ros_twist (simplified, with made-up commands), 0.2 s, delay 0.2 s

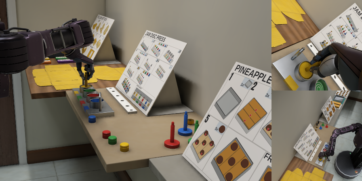R 584 127 82, 5 -4 -100, 96 -27 6, 3, tips 13 30 104, 21 45 106, 5 46 105, -8 36 47, -18 35 43. Base. Camera -443 -1050 463, 73 63 -27, 66 -75 1

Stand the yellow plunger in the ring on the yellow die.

twist: {linear: {x: 0.000, y: 0.001, z: 0.002}, angular: {x: 0.00, y: 0.00, z: 0.00}}
gripper: {position: 0.005}
thumb: {thumb_x: -0.003, thumb_y: -0.051, thumb_z: 0.015}
index: {index_x: 0.006, index_y: 0.036, index_z: 0.010}
middle: {middle_x: 0.003, middle_y: 0.030, middle_z: 0.010}
ring: {ring_x: 0.000, ring_y: 0.000, ring_z: 0.000}
little: {little_x: 0.000, little_y: 0.000, little_z: 0.000}
cmd_vel: {linear: {x: 0.000, y: 0.000}, angular: {z: 0.00}}
